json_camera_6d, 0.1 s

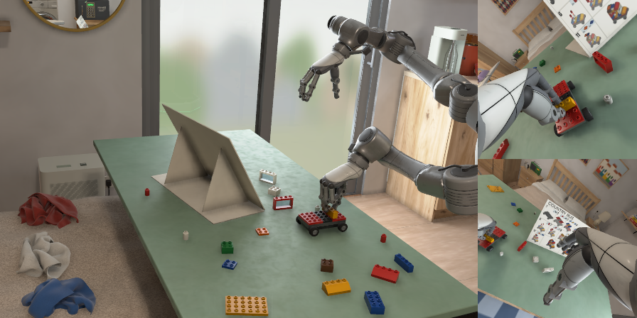R 276 -208 1817, -5 94 34, -93 8 -37, 104, tips 9 -10 133, 25 112 135, 7 113 135, -11 113 131. L 273 146 1639, -8 95 31, 91 -6 41, 2, tips 16 -36 134, 17 -61 135, 7 -49 68, -11 -47 60. Base. Camera 749, 6 -94 -34
{"right": {"position": [0.276, -0.208, 1.817], "rotation": [0.371, 0.340, -0.864, -0.927, 0.081, -0.366], "gripper": 0.104, "thumb": [0.009, -0.010, 0.133], "index": [0.025, 0.112, 0.135], "middle": [0.007, 0.113, 0.135], "ring": [-0.011, 0.113, 0.131]}, "left": {"position": [0.273, 0.146, 1.639], "rotation": [-0.407, -0.318, 0.856, 0.910, -0.056, 0.412], "gripper": 0.002, "thumb": [0.016, -0.036, 0.134], "index": [0.017, -0.061, 0.135], "middle": [0.007, -0.049, 0.068], "ring": [-0.011, -0.047, 0.060]}, "base": [0.000, 0.000, 0.000]}

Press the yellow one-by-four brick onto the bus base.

{"right": {"position": [0.275, -0.208, 1.817], "rotation": [0.370, 0.340, -0.864, -0.927, 0.081, -0.365], "gripper": 0.104, "thumb": [0.009, -0.010, 0.133], "index": [0.025, 0.112, 0.135], "middle": [0.007, 0.113, 0.135], "ring": [-0.011, 0.113, 0.131]}, "left": {"position": [0.273, 0.148, 1.640], "rotation": [-0.408, -0.317, 0.856, 0.909, -0.056, 0.412], "gripper": 0.000, "thumb": [0.017, -0.069, 0.120], "index": [0.024, -0.030, 0.119], "middle": [0.007, -0.048, 0.068], "ring": [-0.011, -0.046, 0.060]}, "base": [0.000, 0.000, -0.001]}
